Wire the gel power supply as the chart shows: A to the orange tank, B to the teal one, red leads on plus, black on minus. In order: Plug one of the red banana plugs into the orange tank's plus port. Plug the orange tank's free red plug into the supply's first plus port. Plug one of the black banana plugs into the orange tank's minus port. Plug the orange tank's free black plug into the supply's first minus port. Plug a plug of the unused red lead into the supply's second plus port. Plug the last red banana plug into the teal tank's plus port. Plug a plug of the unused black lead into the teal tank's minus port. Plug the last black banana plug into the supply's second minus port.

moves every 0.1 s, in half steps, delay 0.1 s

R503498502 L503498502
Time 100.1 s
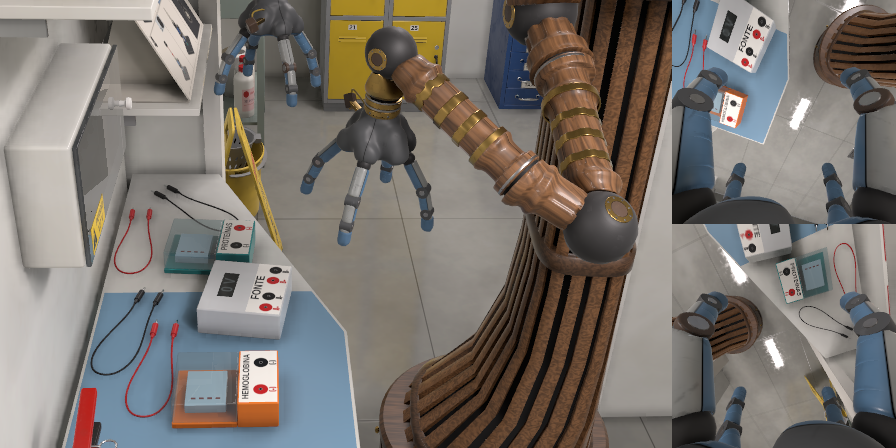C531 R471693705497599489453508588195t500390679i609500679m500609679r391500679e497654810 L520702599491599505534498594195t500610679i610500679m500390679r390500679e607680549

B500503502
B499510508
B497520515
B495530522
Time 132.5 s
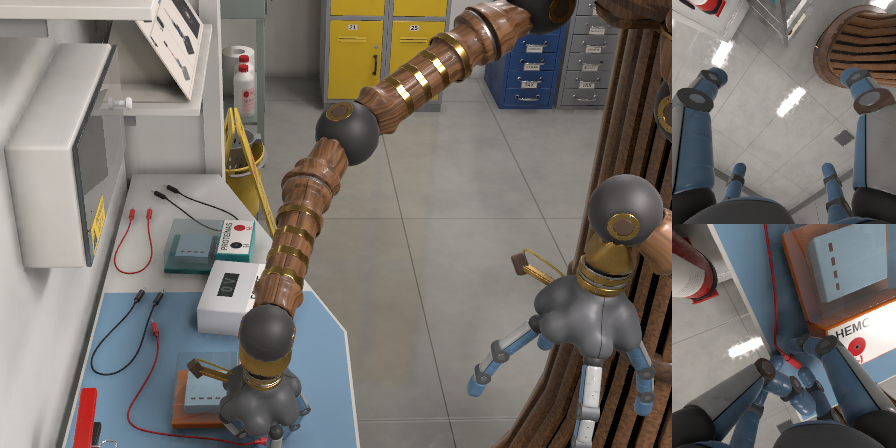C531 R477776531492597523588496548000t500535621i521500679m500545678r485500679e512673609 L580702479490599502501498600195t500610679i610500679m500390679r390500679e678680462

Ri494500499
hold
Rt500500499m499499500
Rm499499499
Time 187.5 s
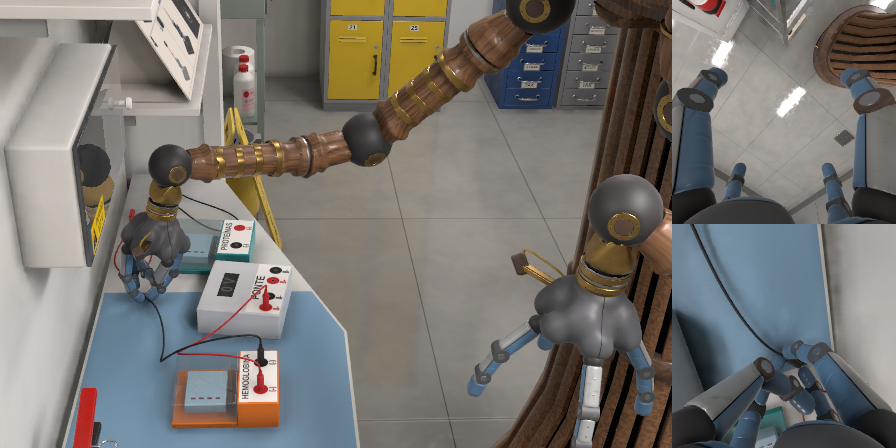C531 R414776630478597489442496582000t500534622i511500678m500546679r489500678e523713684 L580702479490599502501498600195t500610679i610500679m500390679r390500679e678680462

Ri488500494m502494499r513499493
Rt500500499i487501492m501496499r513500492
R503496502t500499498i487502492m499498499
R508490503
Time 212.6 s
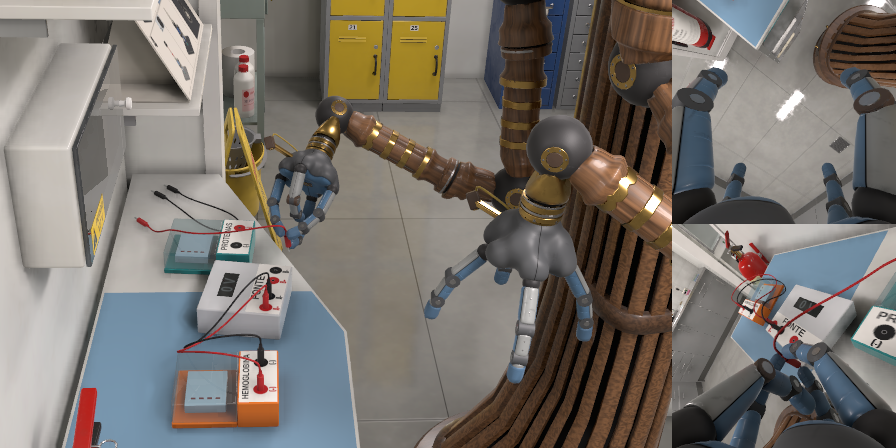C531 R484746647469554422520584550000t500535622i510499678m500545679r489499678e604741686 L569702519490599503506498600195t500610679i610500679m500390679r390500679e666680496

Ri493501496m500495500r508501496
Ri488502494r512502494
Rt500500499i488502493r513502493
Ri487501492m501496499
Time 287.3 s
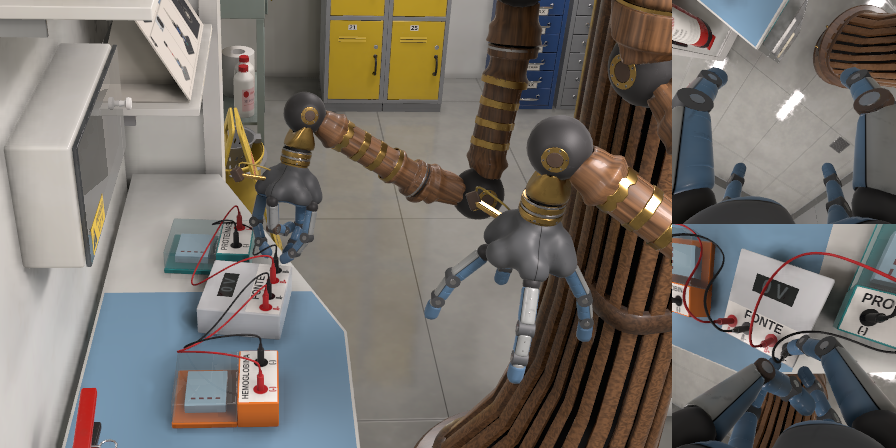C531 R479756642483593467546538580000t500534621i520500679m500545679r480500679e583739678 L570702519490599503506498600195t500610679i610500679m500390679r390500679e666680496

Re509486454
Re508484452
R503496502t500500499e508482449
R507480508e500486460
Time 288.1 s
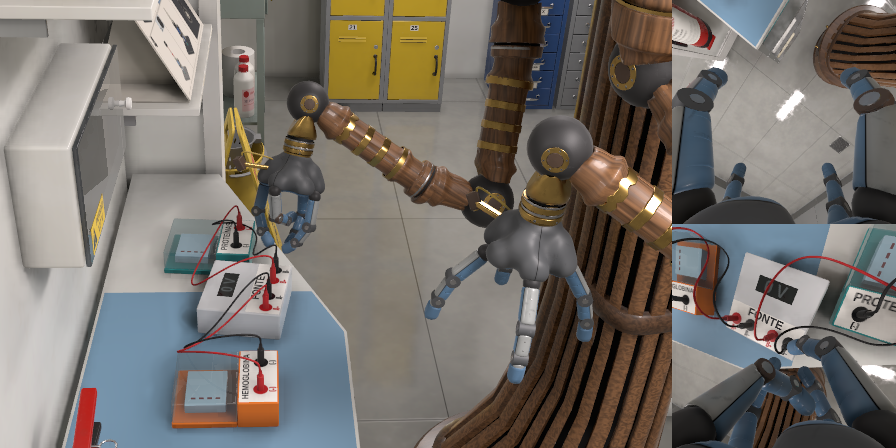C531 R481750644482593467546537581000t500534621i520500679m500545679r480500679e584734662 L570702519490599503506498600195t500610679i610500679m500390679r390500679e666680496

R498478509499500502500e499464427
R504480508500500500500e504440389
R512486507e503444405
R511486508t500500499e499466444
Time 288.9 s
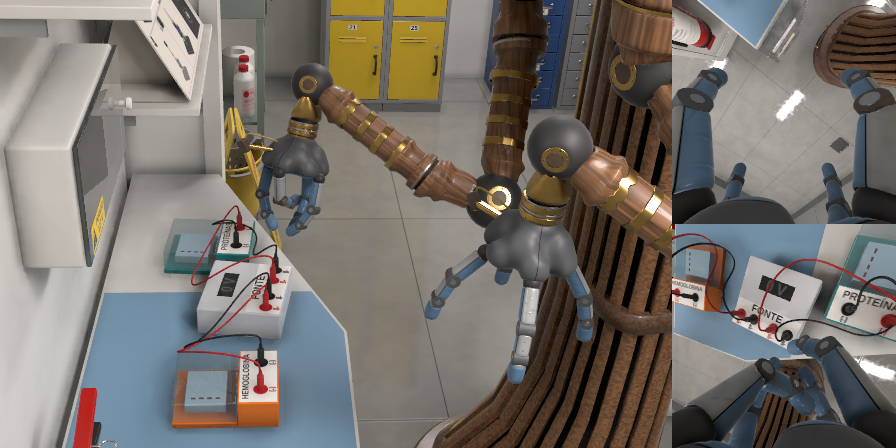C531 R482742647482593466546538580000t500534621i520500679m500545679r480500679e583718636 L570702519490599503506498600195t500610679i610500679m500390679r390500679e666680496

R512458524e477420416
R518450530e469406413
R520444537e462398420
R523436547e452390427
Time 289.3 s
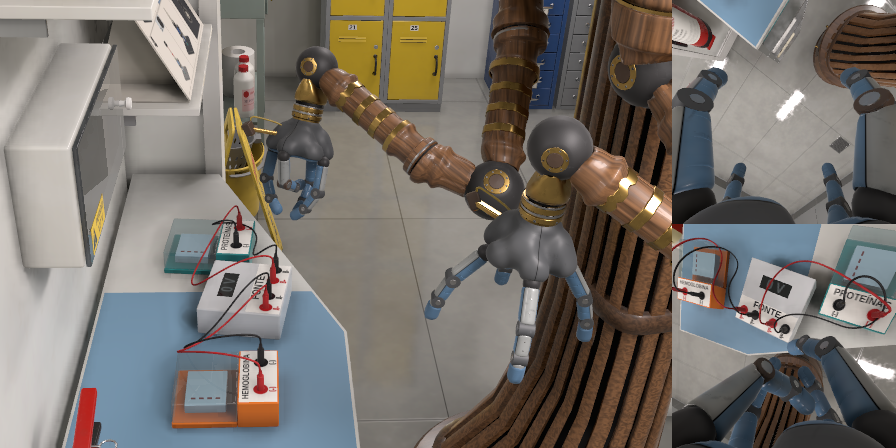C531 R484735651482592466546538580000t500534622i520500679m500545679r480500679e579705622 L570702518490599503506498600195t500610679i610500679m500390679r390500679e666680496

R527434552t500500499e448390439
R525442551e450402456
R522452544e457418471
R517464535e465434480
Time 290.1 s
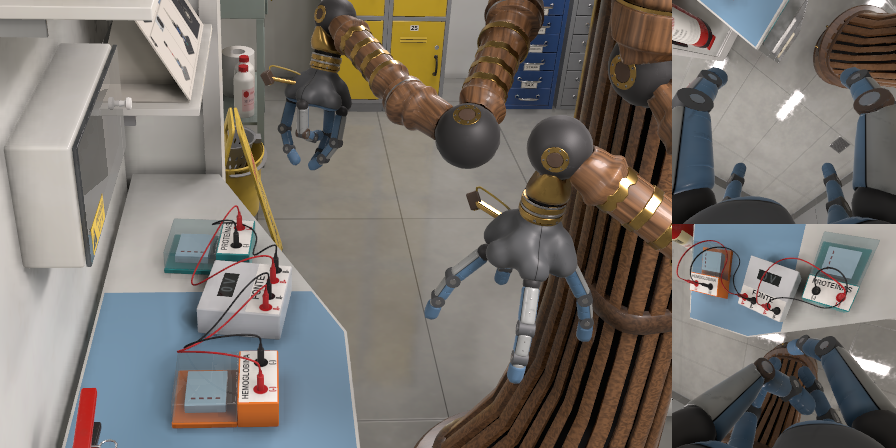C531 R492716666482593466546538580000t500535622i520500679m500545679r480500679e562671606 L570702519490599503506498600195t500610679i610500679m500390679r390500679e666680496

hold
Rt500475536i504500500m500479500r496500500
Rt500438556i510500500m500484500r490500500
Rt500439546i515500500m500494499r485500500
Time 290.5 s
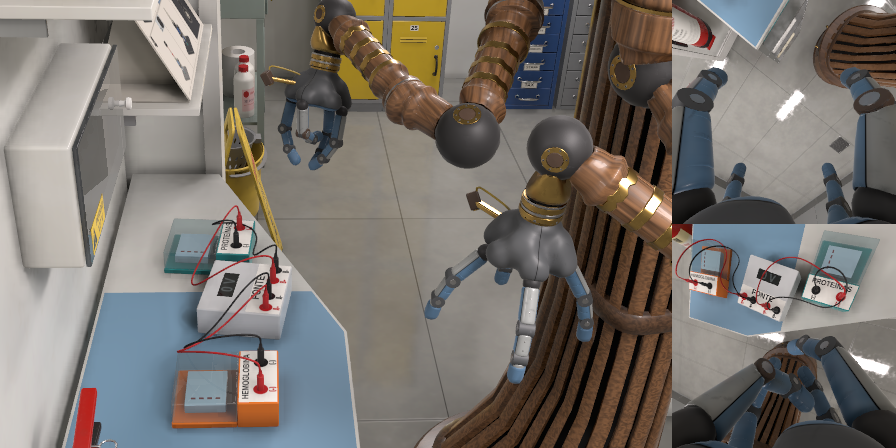C531 R492716666482593467546538581000t500530632i521500679m500541680r480500679e562671606 L570702519490599503506498600195t500610679i610500679m500390679r390500679e666680496

Rt500449522i517500500m500508499r483500500
Rt500472505i518500501m500515500r482500501
Rt500480501i518500500m500518500r481500500
Rt500487499i519500500m500518500r481500500
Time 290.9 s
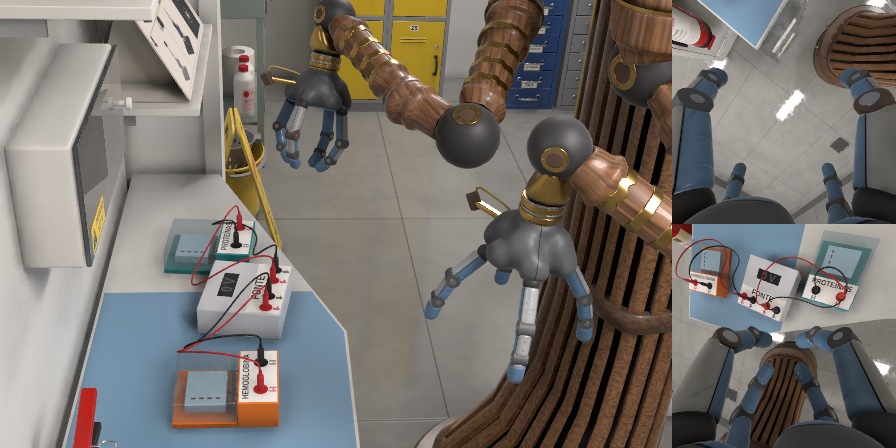C531 R492716666482593467546538581060t500460680i539500679m500539679r461500679e562671606 L570702519490599503506498600195t500610679i610500679m500390679r390500679e666680496

Rt500483499i519500500m500519500r481500500
Rt500481500i519500500m500518500r482500500
Rt500480500i518500500m500518500r482500500
Rt500482500i518500500m500518500r482500500
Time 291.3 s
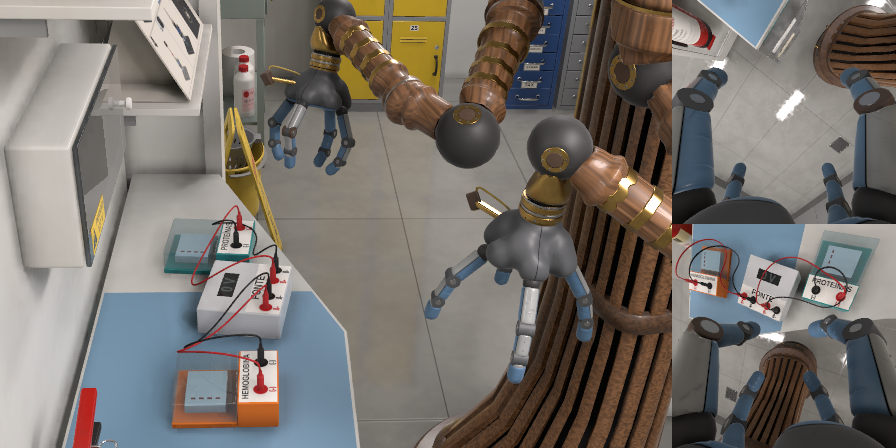C531 R492716666482593467546538581104t500438679i562500679m500562679r438500679e562671606 L570702519490599503506498600195t500610679i610500679m500390679r390500679e666680496

Rt500483500i518500500m500518500r482500500
Rt500486500i518500500m500518500r482500500
Rt500483500i518500500m500518500r482500500
Rt500485500i516500500m500517500r483500500
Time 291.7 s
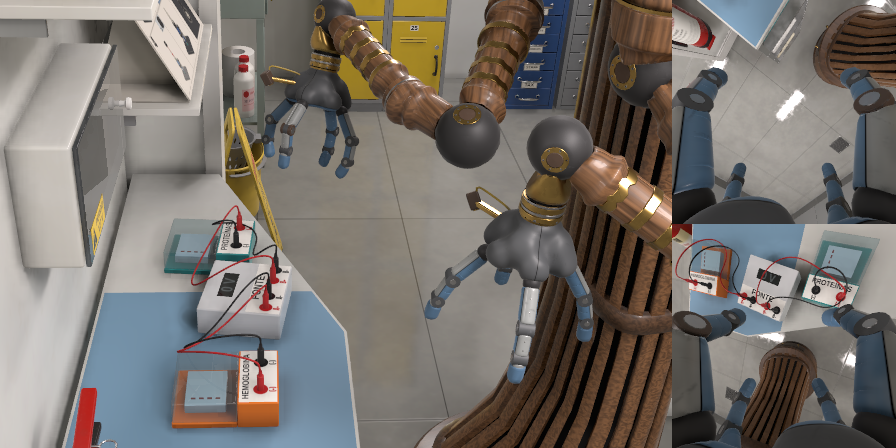C531 R492716666482593467546538581149t500416679i585500679m500584679r416500679e562671606 L570702519490599503506498600195t500610679i610500679m500390679r390500679e666680496

Rt500482500i518500500m500517500r482500500
Ri510500500m500514499r490500500
Ri508500499r492500499
Rt500496500
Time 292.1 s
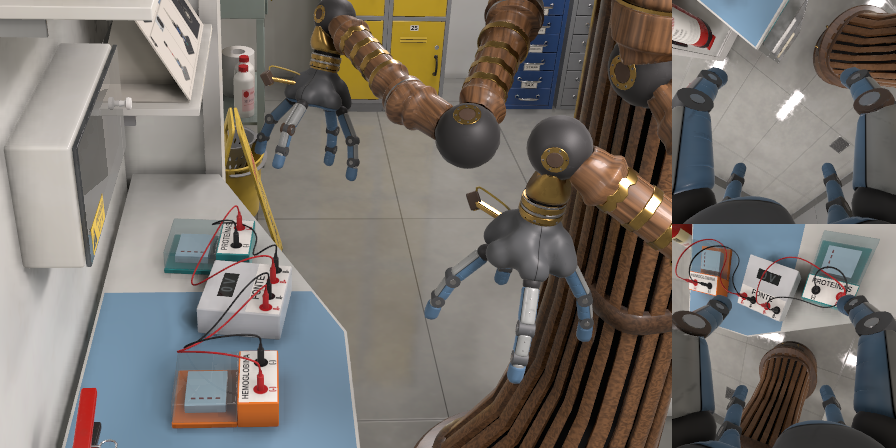C531 R492716666482593467546538581193t500394679i606500679m500607679r394500679e562671606 L570702519490599503506498600195t500610679i610500679m500390679r390500679e666680496

Rt500496500
Rt500499499i501500500r499500500
hold
hold
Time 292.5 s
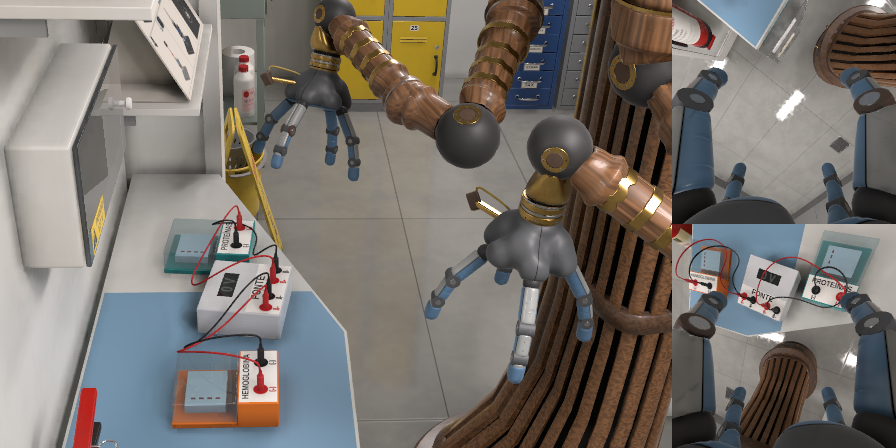C531 R492716666482593467546538581195t500390679i610500679m500609679r390500679e562671606 L570702519490599503506498600195t500610679i610500679m500390679r390500679e666680496

hold
hold
hold
hold
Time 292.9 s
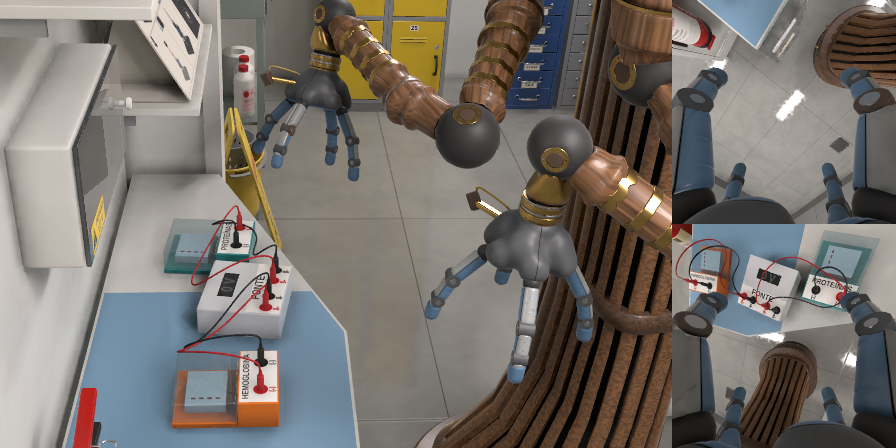C531 R492716666482593467546538581195t500391678i610500679m500609679r390500679e562671606 L570702519490599503506498600195t500610679i610500679m500390679r390500679e666680496

hold
hold
hold
hold
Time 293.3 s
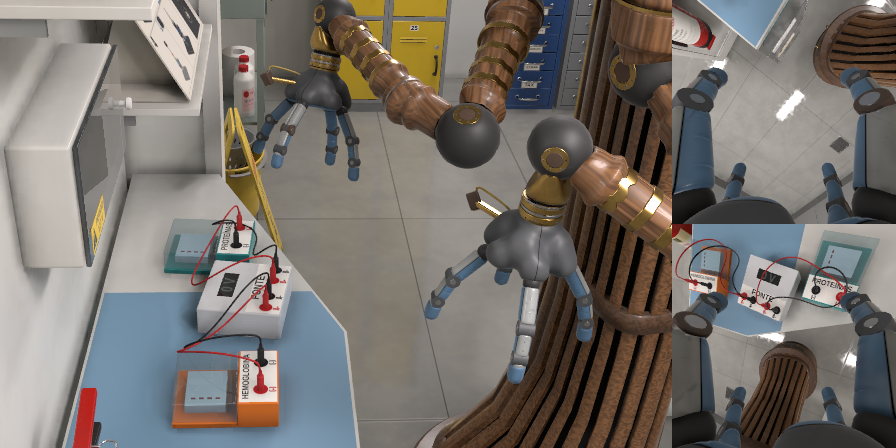C531 R492716666482593467546538581195t500391678i610500679m500609679r390500679e562671606 L570702519490599503506498600195t500610679i610500679m500390679r390500679e666680496

done
